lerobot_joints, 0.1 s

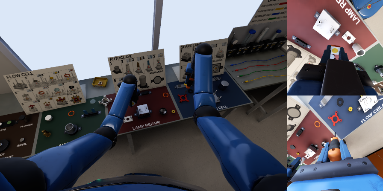R joints 3 42 69 0 -111 -169, 660 -245 273, 0 0 -100, -24 -97 0, 32. L joints -13 26 71 0 -97 -120, 579 105 127, 0 0 -100, -74 68 0, 29. Torso joints 845. Base. Camera 100 6 910, 57 3 -82, 6 -100 0
{"right_j1.pos": 3.1, "right_j2.pos": 42.4, "right_j3.pos": 68.6, "right_j4.pos": 0.1, "right_j5.pos": -111.0, "right_j6.pos": -169.3, "right_grip.pos": 34, "left_j1.pos": -12.7, "left_j2.pos": 26.1, "left_j3.pos": 70.6, "left_j4.pos": -0.2, "left_j5.pos": -96.7, "left_j6.pos": -120.0, "left_grip.pos": 31, "t1.pos": 845.0, "forward.pos": 0.0, "left.pos": 0.0, "turn_left.pos": 0.0}

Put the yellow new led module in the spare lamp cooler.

{"right_j1.pos": 3.3, "right_j2.pos": 42.5, "right_j3.pos": 68.2, "right_j4.pos": 0.3, "right_j5.pos": -110.8, "right_j6.pos": -169.5, "right_grip.pos": 0, "left_j1.pos": -12.9, "left_j2.pos": 26.4, "left_j3.pos": 70.2, "left_j4.pos": -0.3, "left_j5.pos": -96.7, "left_j6.pos": -119.8, "left_grip.pos": 27, "t1.pos": 845.0, "forward.pos": -1.0, "left.pos": 1.6, "turn_left.pos": 0.0}
